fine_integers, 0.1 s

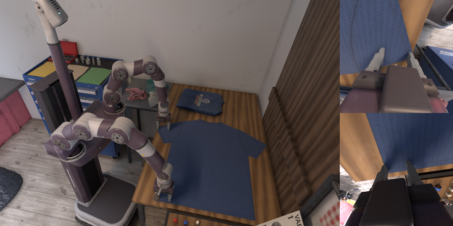R 529 -129 822, 0 1 -100, 98 19 0, 53. L 325 350 822, 0 0 -100, -98 -18 0, 64. Base. Camera 742 -674 1865, -26 73 -64, 93 37 3
52906,-12918,82152,-19989,-24165,-45,5308,32495,34973,82234,24164,-20060,6,6403,0,0,0

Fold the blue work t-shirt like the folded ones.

52888,-12876,81894,-19989,-24166,-46,5308,32512,34948,82023,24165,-20060,5,6403,0,0,0
